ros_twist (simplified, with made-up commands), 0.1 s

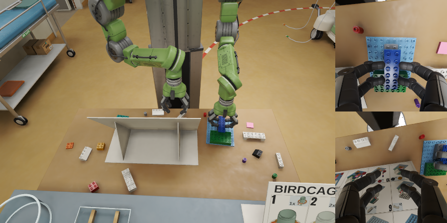R 229 -65 160, 0 0 -100, 35 94 0, 43, tips 19 -30 146, 18 29 146, -18 29 146, -18 -30 146. L 272 144 46, 1 0 -100, 33 95 0, 26, tips 18 22 130, 18 -20 129, -18 -20 130, -18 22 130. Base. Camera 842 -151 802, -68 5 -73, 15 99 -7

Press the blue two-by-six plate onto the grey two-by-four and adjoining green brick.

right_twist: {linear: {x: 0.000, y: 0.000, z: 0.000}, angular: {x: 0.00, y: 0.00, z: 0.00}}
right_gripper: {position: 0.043}
right_thumb: {thumb_x: 0.000, thumb_y: 0.000, thumb_z: 0.000}
right_index: {index_x: 0.000, index_y: 0.000, index_z: 0.000}
right_middle: {middle_x: 0.000, middle_y: 0.000, middle_z: 0.000}
right_ring: {ring_x: 0.000, ring_y: 0.000, ring_z: 0.000}
left_twist: {linear: {x: -0.006, y: -0.004, z: -0.014}, angular: {x: 0.00, y: 0.00, z: 0.00}}
left_gripper: {position: 0.011}
left_thumb: {thumb_x: 0.000, thumb_y: 0.000, thumb_z: 0.000}
left_index: {index_x: 0.000, index_y: 0.000, index_z: 0.000}
left_middle: {middle_x: 0.000, middle_y: 0.000, middle_z: 0.000}
left_ring: {ring_x: 0.000, ring_y: 0.000, ring_z: 0.000}
cmd_vel: {linear: {x: 0.000, y: 0.000}, angular: {z: 0.00}}
